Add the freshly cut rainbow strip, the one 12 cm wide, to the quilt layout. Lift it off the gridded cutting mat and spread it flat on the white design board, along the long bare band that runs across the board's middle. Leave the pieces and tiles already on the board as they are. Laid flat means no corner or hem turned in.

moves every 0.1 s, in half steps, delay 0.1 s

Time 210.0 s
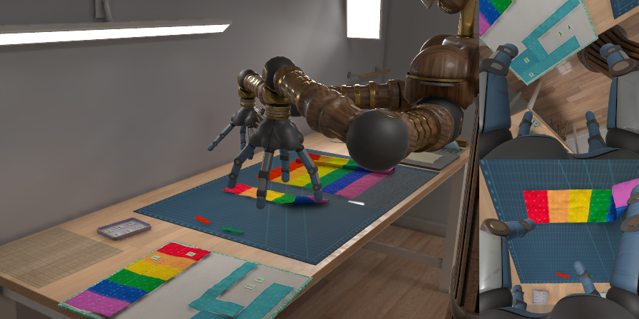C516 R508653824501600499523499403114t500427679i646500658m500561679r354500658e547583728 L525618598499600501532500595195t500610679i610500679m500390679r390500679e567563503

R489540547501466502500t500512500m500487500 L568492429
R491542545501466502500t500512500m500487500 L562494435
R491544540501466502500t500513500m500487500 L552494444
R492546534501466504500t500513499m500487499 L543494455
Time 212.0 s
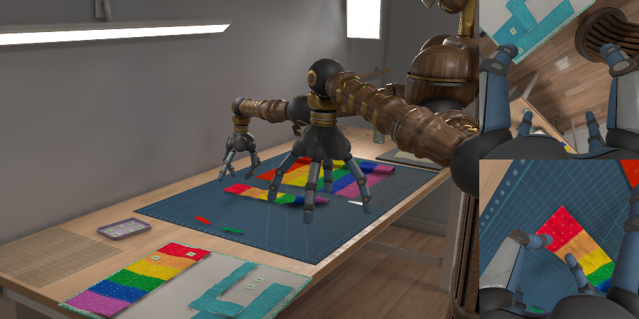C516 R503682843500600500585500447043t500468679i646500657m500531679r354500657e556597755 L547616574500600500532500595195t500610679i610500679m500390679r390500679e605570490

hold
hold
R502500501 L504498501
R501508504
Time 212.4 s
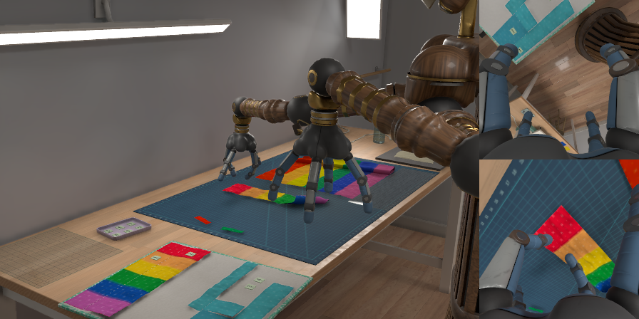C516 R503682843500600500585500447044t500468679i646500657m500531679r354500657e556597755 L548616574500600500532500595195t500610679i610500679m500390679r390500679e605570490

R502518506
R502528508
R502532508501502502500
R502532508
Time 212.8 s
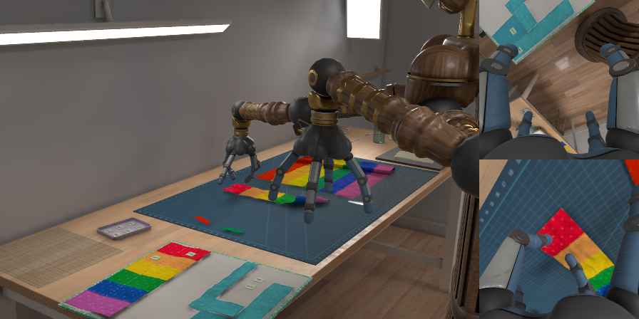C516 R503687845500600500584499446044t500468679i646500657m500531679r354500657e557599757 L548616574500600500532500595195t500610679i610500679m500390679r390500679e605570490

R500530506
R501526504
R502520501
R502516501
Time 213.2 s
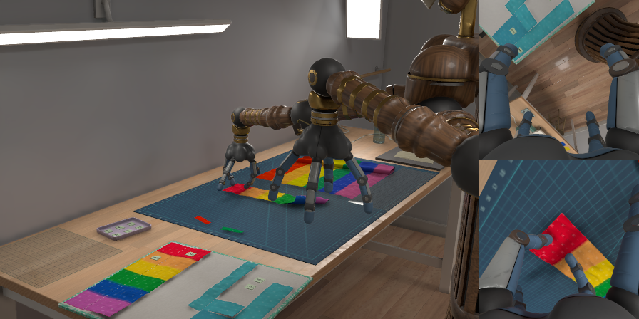C516 R502694846500600500584500446044t500468679i646500657m500531679r354500657e559602761 L548616574500600500532500595195t500610679i610500679m500390679r390500679e606570490

R502514501
R501512502
R499510504
R492512509
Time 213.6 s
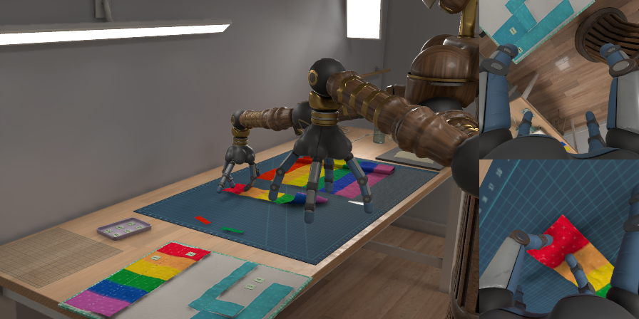C516 R502696846500600500584500446043t500469678i646500657m500532678r354500657e561603762 L548616573500600500532500595195t500610679i610500679m500390679r390500679e605570490

R488510510
R492510509
Rt500497502
Rt500496502
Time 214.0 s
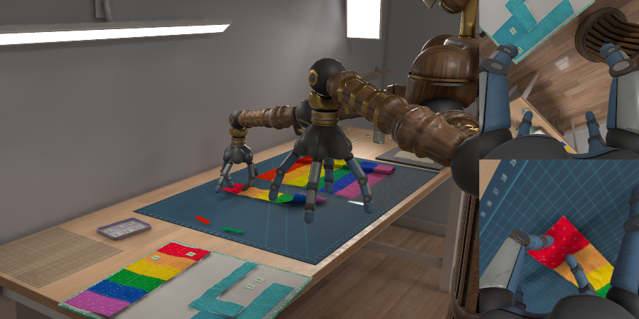C516 R500696847500600500584499446042t500471678i646500657m499533678r354500657e564602769 L548616574500600500532500595195t500610679i610500679m500390679r390500679e605570490

Rm501499501
Rt500500502m501501501
R502508501t500503501
R502506501t500504501
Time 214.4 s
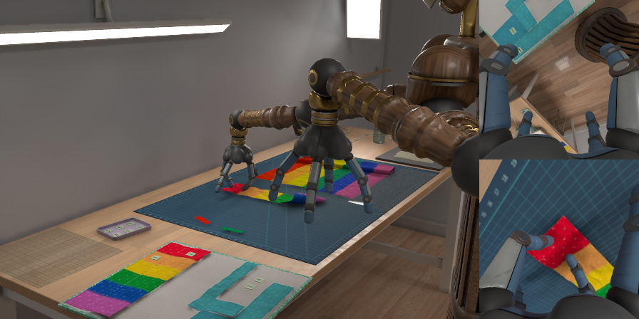C516 R500696847500600500584500446041t500472679i646500657m500533679r354500657e564602769 L548616573500600500532500595195t500610679i610500679m500390679r390500679e605570490

Rt500505500
R504506499t500505500
Rt500505500
Rt500505500
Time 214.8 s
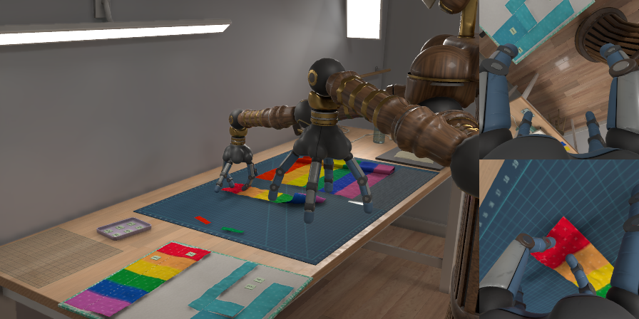C516 R500696847500600500584500446036t500478679i646500657m500533679r354500657e563602768 L548616574500600500532500595195t500610679i610500679m500390679r390500679e605570490

R504506501t500505500
Rt500505500
Rt500505500
Rt500505500
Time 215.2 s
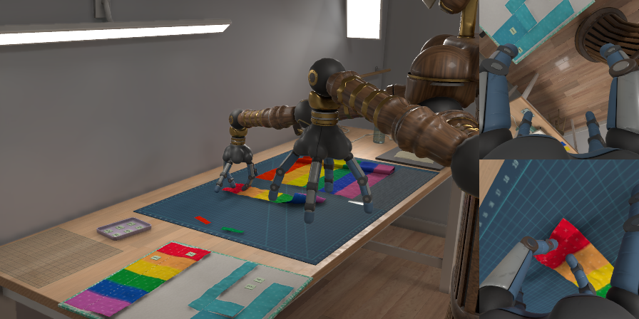C516 R500696847500600500584500446030t500484679i646500657m500533679r354500657e563602768 L548616574500600500532500595195t500610679i610500679m500390679r390500679e605570490

Rt500505500
Rt500505500
Rt500505500
Rt500505500
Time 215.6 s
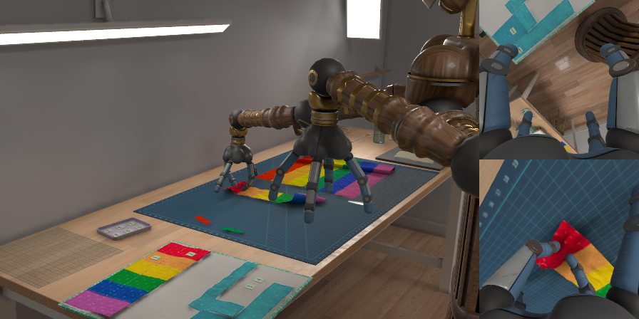C516 R500696847500600500584500446023t500491679i646500657m500533679r354500657e563602768 L548616574500600500532500595195t500610679i610500679m500390679r390500679e605570490

Rt500505500
Rt500505501
Rt500504500i499500501m500496499r501500501
Rt500505496i495500504m500489496r505500504
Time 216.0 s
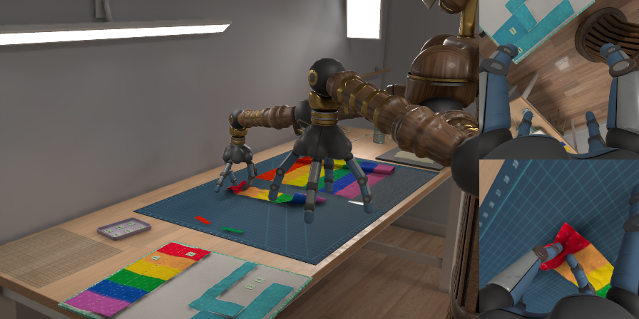C516 R499695847500600500584500446017t500497680i646500657m500534679r354500657e563602768 L548616574500600500532500595195t500610679i610500679m500390679r390500679e605570490

Rt500508493i492500506m500484493r508500506
Ri492500506m500486494r508500506
Ri492500506m500492497r508500506
Ri492500506r508500506
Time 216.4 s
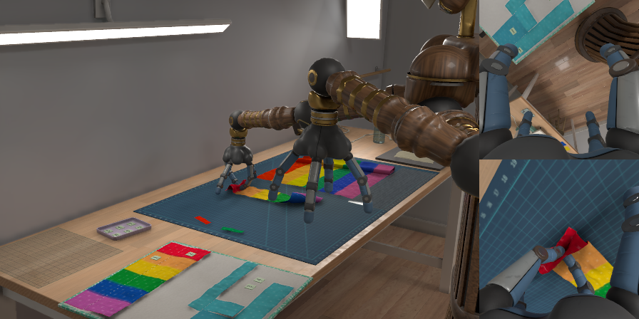C516 R500697847500600500584500446001t500503675i638500664m500523675r362500664e563602767 L548616574500600500532500595195t500610679i610500679m500390679r390500679e605570490

Ri492500505r508500505
Ri492500505r508500505
Ri492500505r508500505
R504492499i492500504r508500504
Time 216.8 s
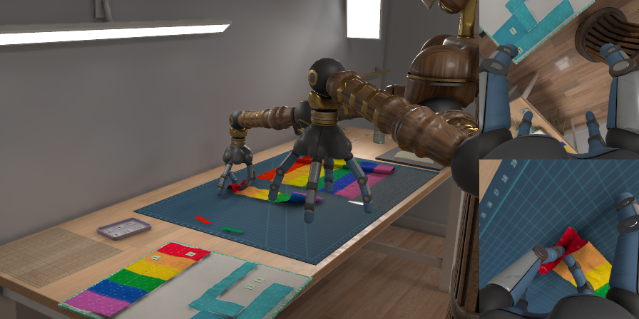C516 R500696847500600500584500446000t500503674i628500670m500523675r372500670e563602767 L548615574500600500532500595195t500610679i610500679m500390679r390500679e606570490

R506480498i492500504r508500504
R508462498i493500504r507500504
R507446496
R509432495i496500502r504500502
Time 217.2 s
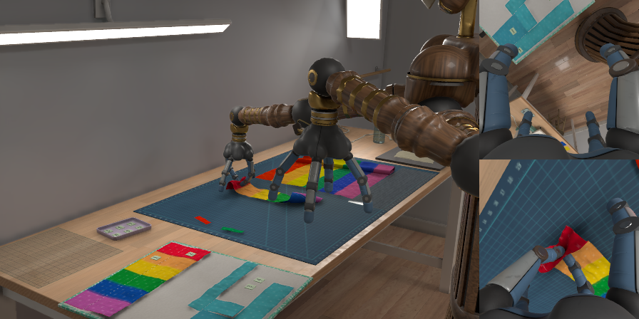C516 R500691847499600500584501446000t500503674i619500675m500523676r381500675e561601764 L548615574500600500532500595195t500610679i610500679m500390679r390500679e605570490

R512416492
R514404490499502498500e480466470
R515398487499504498500
R514396483499510498500
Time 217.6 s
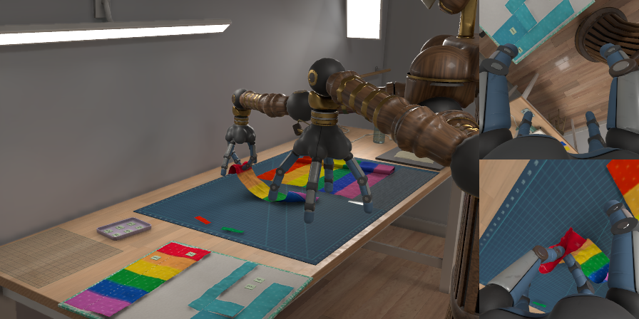C516 R502671845499600500584501445000t500503674i616500677m501523676r384500677e555593756 L548616574500600500532500595195t500610679i610500679m500390679r390500679e605570490

R512394479499518498500
R515398474499524498500
R513400467499530498500m499493497
R509402462499534498500
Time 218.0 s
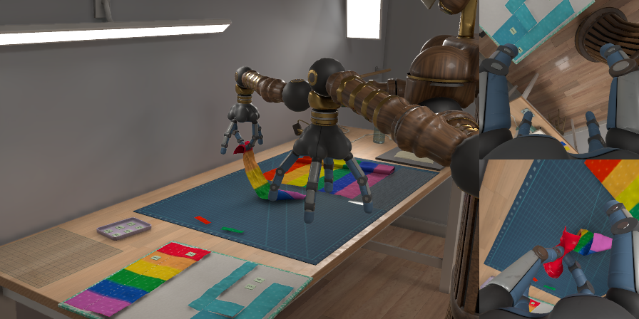C516 R505649840499600501574501433000t500503674i616500677m501522675r384500677e551583746 L548616574500600500532500595195t500610679i610500679m500390679r390500679e605570490

R507406456499534498500t500504499
R506414450498536499500
R504422446498536499500t500505499m499493496
R501428443499536498500t500505499m499492496
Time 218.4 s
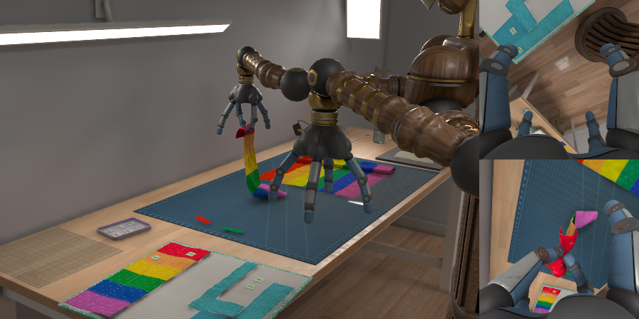C516 R505629829499600501554501416000t500504675i616500677m501523676r384500677e548572735 L548616574500600500532500595195t500610679i610500679m500390679r390500679e605570490

R498434438499536496500
R496436432497536497500t500505498m499491496
R495440428498536499500e500454446
R492446425495534497500t500505497e505438448
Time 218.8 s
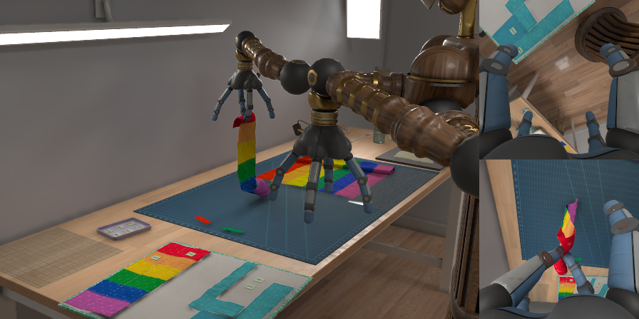C516 R504614814500600500528500404000t500504677i616500677m501523677r384500677e547564723 L548616574500600500532500595195t500610679i610500679m500390679r390500679e605570490

R489450422491534497500m499490495e510430457
R487452418487534498500e515424462
R486454412485532498500e515436462
R484458409485532498500
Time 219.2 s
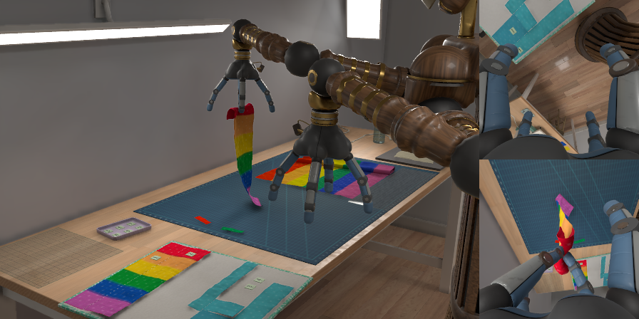C516 R501603796500600493502493400000t500504677i616500677m501523677r384500677e549549710 L548616574500600500532500595195t500610679i610500679m500390679r390500679e605570490

R484462407485530500500
R481466405484528503500
R479468406484526503500
R479472406484524503500t500506497
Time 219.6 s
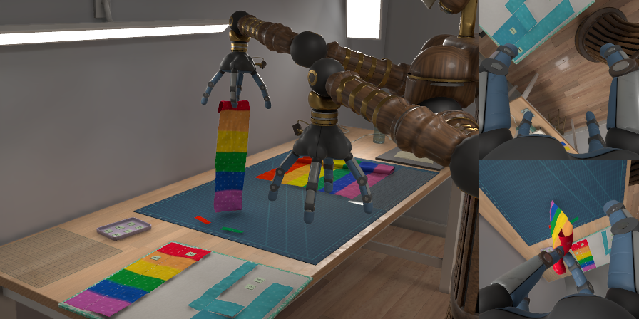C516 R496595774496598483479482404000t500504677i616500677m501523677r384500677e552541699 L548616574500600500532500595195t500610679i610500679m500390679r390500679e605570490

R479474406484522503500
R482478414485518505500
R485482425487514504500
R488486441489512504500
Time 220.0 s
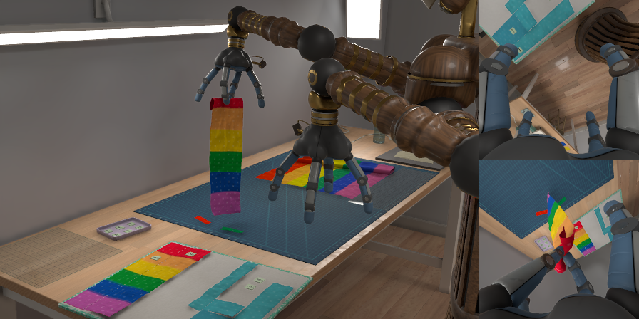C516 R491590753490596474465472411000t500505677i616500677m501523677r384500677e556536688 L548616574500600500532500595195t500610679i610500679m500390679r390500679e605570490

R491492457492508502500
R496496472494506502500
hold
hold
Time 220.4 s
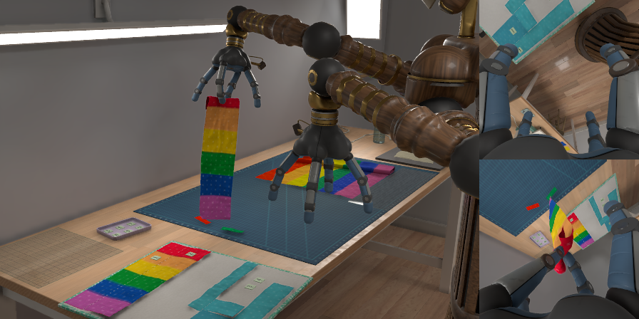C516 R489589744486594470459467415000t500505677i616500677m501523677r384500677e559534682 L548616574500600500532500595195t500610679i610500679m500390679r390500679e605570490

hold
hold
hold
hold
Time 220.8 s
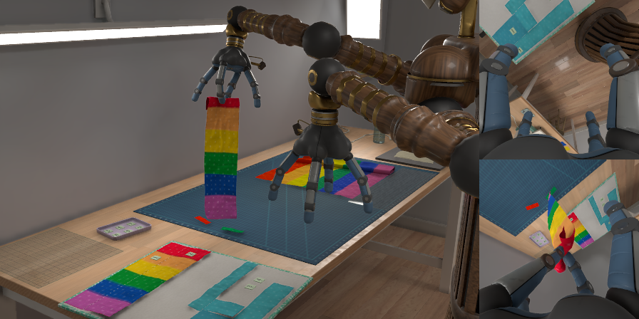C516 R489589744486594469460466415000t500505677i616500677m501523677r384500677e559533682 L548616574500600500532500595195t500610679i610500679m500390679r390500679e605570490

hold
hold
R502498501
hold
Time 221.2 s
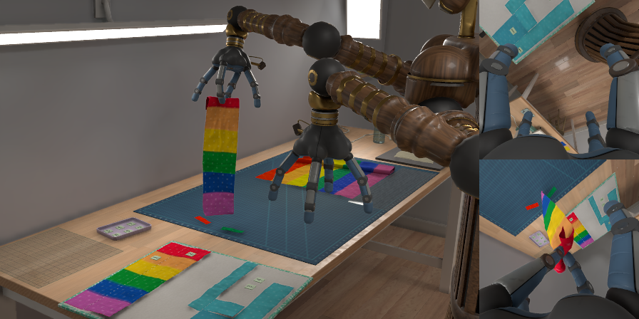C516 R489589744486594469460466415000t500505677i616500677m501523677r384500677e559533682 L548616574500600500532500595195t500610679i610500679m500390679r390500679e605570490

hold
hold
hold
hold
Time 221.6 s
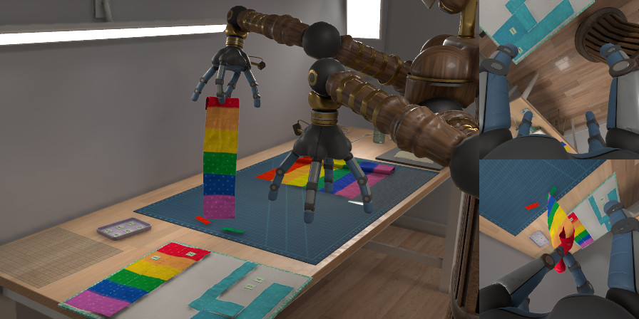C516 R488588744486594469460466415000t500505677i616500677m501523677r384500677e559533682 L548616574500600500532500595195t500610679i610500679m500390679r390500679e605570490

hold
hold
hold
hold
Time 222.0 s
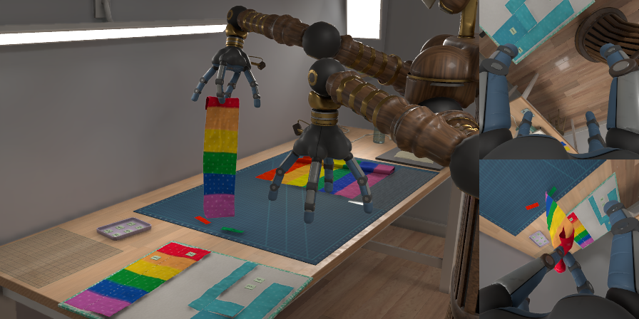C516 R489588744486594469460466415000t500505677i616500677m501523677r384500677e559533682 L548616574500600500532500595195t500610679i610500679m500390679r390500679e605570490

hold
hold
hold
hold
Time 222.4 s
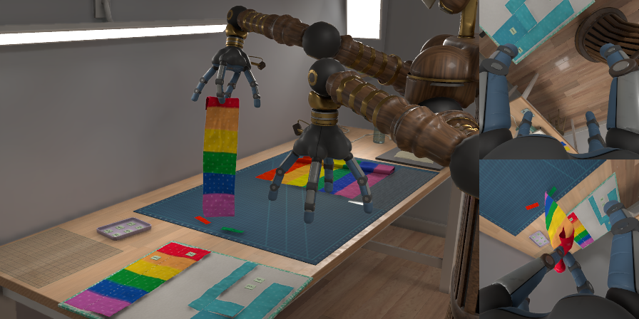C516 R489588744486594469460466415000t500505677i616500677m501523677r384500677e559533682 L548616574500600500532500595195t500610679i610500679m500390679r390500679e605570490

hold
hold
hold
hold
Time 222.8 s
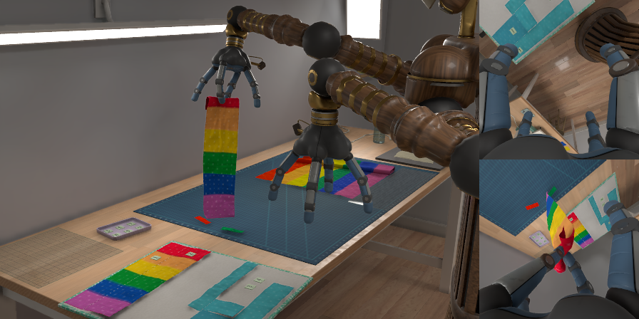C516 R489588744486594469460466415000t500505677i616500677m501523677r384500677e559533682 L548616574500600500532500595195t500610679i610500679m500390679r390500679e605570490

hold
hold
hold
hold
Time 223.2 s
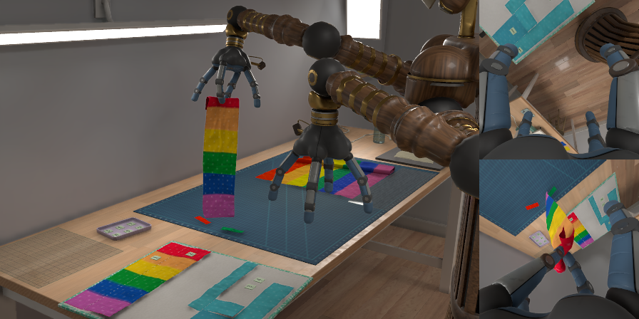C516 R489588744486594469460466415000t500505677i616500677m501523677r384500677e559533682 L548616574500600500532500595195t500610679i610500679m500390679r390500679e605570490

hold
hold
hold
hold
hold
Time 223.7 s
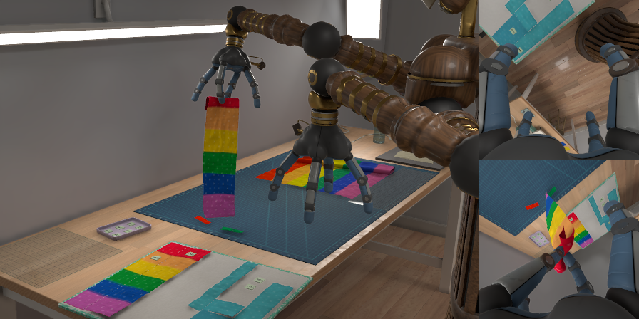C516 R489588744486594469460466415000t500505677i616500677m501523677r384500677e559533682 L548616574500600500532500595195t500610679i610500679m500390679r390500679e605570490

hold
hold
R500496487499500502500
R496492472497502505500
R491490459495506506500
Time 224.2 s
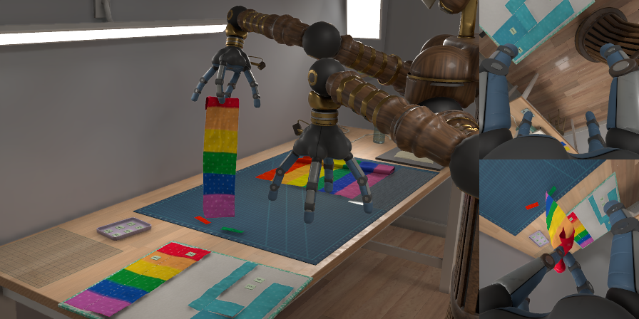C516 R488588743486594469460466415000t500505677i616500677m501523677r384500677e559533681 L548616574500600500532500595195t500610679i610500679m500390679r390500679e605570490

R490490449493508504500
R487490437491508505500
R482490428489508505500
R479490417489504505500
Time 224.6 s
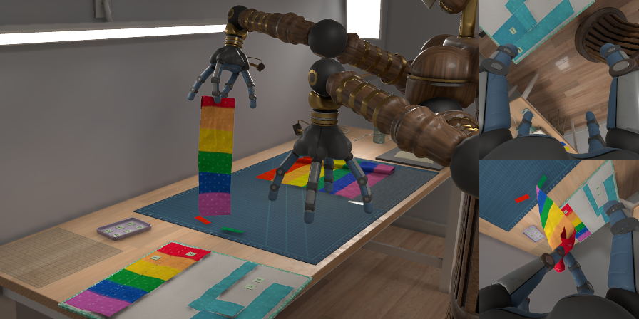C516 R485586731480592465457460419000t500505677i616500677m501523677r384500677e563531674 L548616574500600500532500595195t500610679i610500679m500390679r390500679e605570490

R476488409488500508500
R474488403488500508500
R477490405487500506500e522502462
R475492405488500508500e519504465
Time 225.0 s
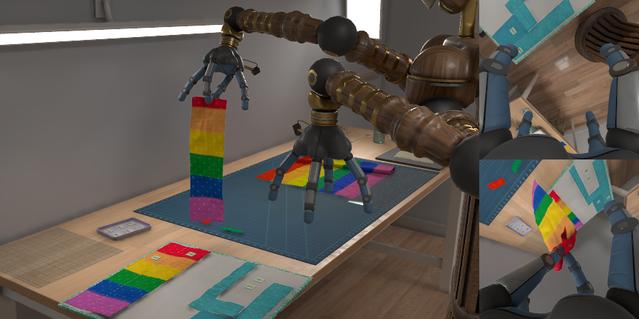C516 R479584710476587458457451424000t500505677i616500677m500523677r384500677e568529665 L548616574500600500532500595195t500610679i610500679m500390679r390500679e605570490

R473494406488500508500e518502469
R475492405486500509500e513518467
R475494405486500509500e509536462
R473496406488500508500
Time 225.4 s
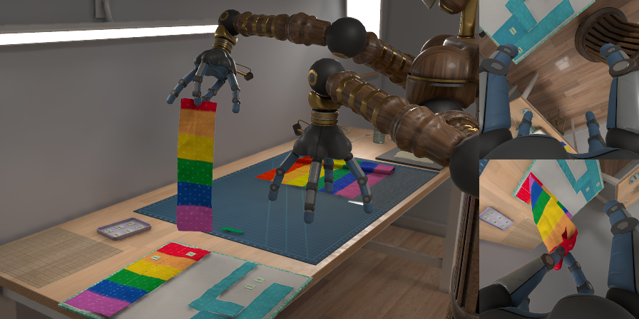C516 R472582688471582450460442429000t500505677i616500677m500523677r384500677e573530657 L548616574500600500532500595195t500610679i610500679m500390679r390500679e605570490

R472496404488500508500
R475494405488500508500
R475496405488500508500
R473498406488500508500e507530475
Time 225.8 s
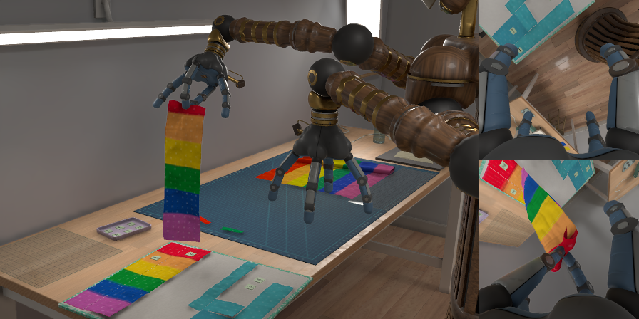C516 R465582666467576443463434434000t500505677i616500677m500523677r384500677e576533650 L548616574500600500532500595195t500610679i610500679m500390679r390500679e605569490

R473498406488500508500e502546472
R471500406488500508500e504534478
R473500406488500508500e505520484
R473500406488500508500
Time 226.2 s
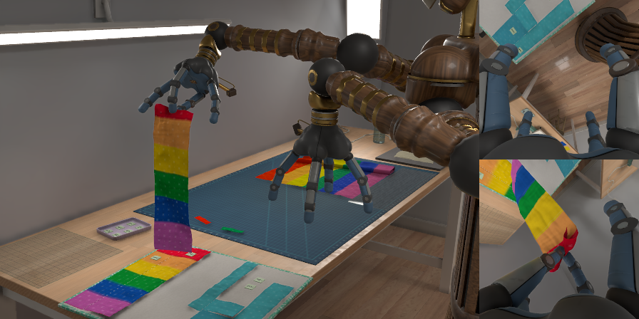C516 R458582644464569437467427440000t500505677i616500677m500523677r384500677e578539645 L548616574500600500532500595195t500610679i610500679m500390679r390500679e604569490

R473500406488502508500
R473500406490502507500
R473500406490500507500
R473500406488500508500
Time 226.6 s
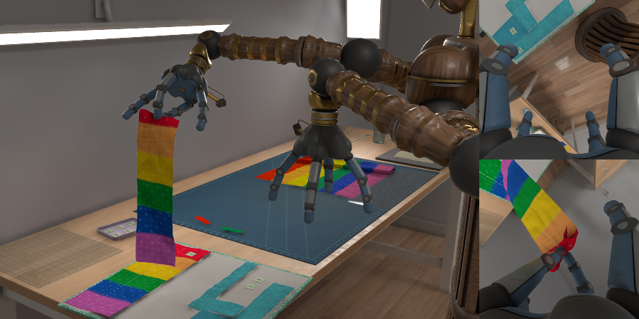C516 R451582622461562432470421446000t500504677i616500677m500523677r384500677e579542642 L548616574500600500532500595195t500610679i610500679m500390679r390500679e604569490

R471504406488500508500
R471504406490502507500
R474502408490502507500
R477500411490500507500
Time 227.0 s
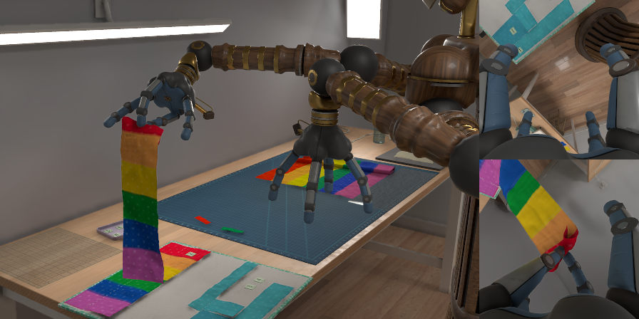C516 R444583600459555427473416452000t500504677i616500677m500523677r384500677e578546642 L548616574500600500532500595195t500610679i610500679m500390679r390500679e604569490

R479502419492500507500
R481502431
R486502440497502503500
R488500454
